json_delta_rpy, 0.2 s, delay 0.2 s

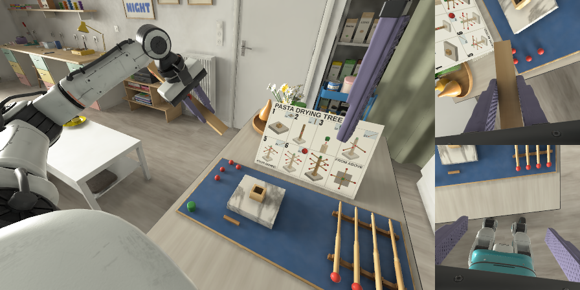R 371 22 509, 0 0 -100, 0 -100 0, 128. L 504 487 338, 52 -5 -85, -85 9 -52, 30. Base. Head 45 36. Camera 132 62 624, 57 57 -59, 71 -71 0

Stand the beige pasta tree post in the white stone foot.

{"left": {"position": {"x": 13.4, "y": -30.4, "z": -29.5}, "rotation": {"roll": 9.7, "pitch": 0.0, "yaw": -8.4}, "grip": 0.00}}
